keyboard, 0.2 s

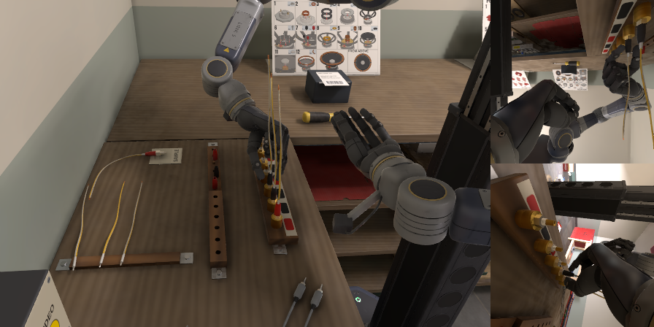R 62 427 604, 0 62 -79, 100 1 0, 8, tips 14 31 124, 15 62 126, 7 45 62, -10 43 56, -22 42 50. L 178 297 590, -46 -46 76, -39 -66 -64, 0, tips 15 -41 123, 22 -51 126, 4 -50 125, -12 -51 122, -27 -53 109. Base. Camera 493, 2 56 83, 100 -3 0

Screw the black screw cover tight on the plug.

R> a1 q22 x1 index 1 1 -1 middle 0 -1 7 ring 0 -1 3 little 0 -1 3
